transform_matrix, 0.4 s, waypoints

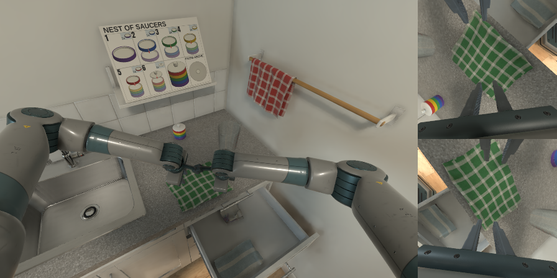R 607 40 995, 36 2 -93, 93 -3 36, 31. L 607 212 994, 36 3 -93, -93 2 -36, 30. Base. Head 10 42. Camera 140 16 1672, 73 13 -67, 17 -99 0
right matrix: 0.016 0.931 0.363 0.607 0.999 -0.026 0.020 0.040 0.028 0.363 -0.931 0.995; gripper: 0.031
left matrix: -0.007 -0.933 0.359 0.607 -0.999 0.019 0.030 0.212 -0.034 -0.359 -0.933 0.994; gripper: 0.030
base: 0.000 0.000 0.000
head: 0.173 0.734

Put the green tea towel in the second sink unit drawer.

right matrix: 0.326 0.921 0.215 0.595 0.945 -0.319 -0.065 0.058 0.008 0.224 -0.974 0.992
left matrix: -0.315 -0.925 0.211 0.648 -0.949 0.307 -0.070 0.219 0.000 -0.223 -0.975 0.992; gripper: 0.034
base: 0.000 0.000 0.001
head: 0.171 0.734
